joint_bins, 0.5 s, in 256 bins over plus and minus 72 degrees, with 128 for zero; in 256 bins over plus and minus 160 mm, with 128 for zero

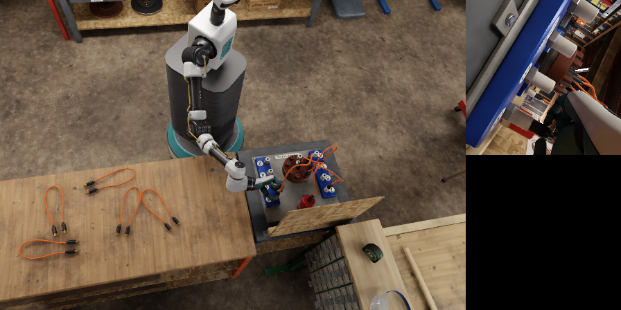R joints 43 41 67 99 -55 -145, 698 -440 951, 98 -8 -17, 8 100 0, 10, tips 18 29 106, 18 66 107, 6 44 65, -10 41 58, -22 40 53. Torso joints 275. Base. Camera 694 -1084 2387, -17 42 -89, 83 55 10

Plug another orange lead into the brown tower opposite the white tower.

109 141 153 137 140 140 43 128 128 128 128 128 128 128 128 133 127 128 131 128 127 132 128 128 128 128
